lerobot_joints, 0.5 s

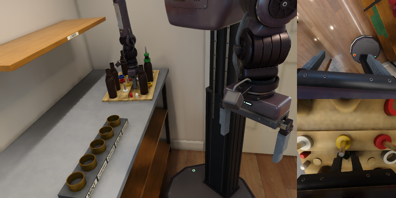R joints 53 87 -148 90 5 -2 134, 58 -533 34, 0 0 -100, -66 -75 0, 22. L joints -29 98 14 125 -74 -3 127, 336 365 297, 0 0 -100, 0 -100 0, 110. Torso joints 931. Base. Camera 708 554 637, -49 -72 -49, -79 61 -11
{"right_j1.pos": 52.9, "right_j2.pos": 87.1, "right_j3.pos": -147.8, "right_j4.pos": 90.3, "right_j5.pos": 4.9, "right_j6.pos": -2.0, "right_j7.pos": 133.5, "right_grip.pos": 20, "left_j1.pos": -29.0, "left_j2.pos": 97.8, "left_j3.pos": 14.0, "left_j4.pos": 124.8, "left_j5.pos": -73.5, "left_j6.pos": -2.9, "left_j7.pos": 127.3, "left_grip.pos": 100, "t1.pos": 931.2, "forward.pos": 0.0, "left.pos": 0.0, "turn_left.pos": 0.0}

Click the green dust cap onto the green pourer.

{"right_j1.pos": 53.0, "right_j2.pos": 93.5, "right_j3.pos": -143.0, "right_j4.pos": 94.2, "right_j5.pos": -0.1, "right_j6.pos": -2.1, "right_j7.pos": 128.4, "right_grip.pos": 0, "left_j1.pos": -28.8, "left_j2.pos": 97.4, "left_j3.pos": 14.0, "left_j4.pos": 124.9, "left_j5.pos": -73.9, "left_j6.pos": -3.1, "left_j7.pos": 127.1, "left_grip.pos": 100, "t1.pos": 931.4, "forward.pos": 0.0, "left.pos": 0.0, "turn_left.pos": 0.0}
